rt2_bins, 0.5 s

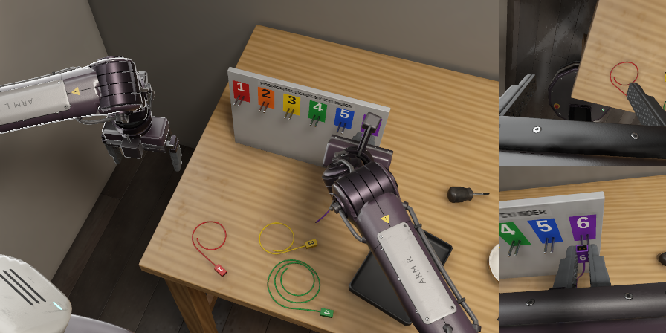R 594 -382 229, 80 -15 -57, -19 -98 0, 13. L 511 30 199, 0 0 -100, 0 -100 0, 110. Camera -23 -295 1116, 51 12 -85, 16 -99 -4

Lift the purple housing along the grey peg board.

0 133 125 123 128 128 128 255 128 128 128 128 128 128 0
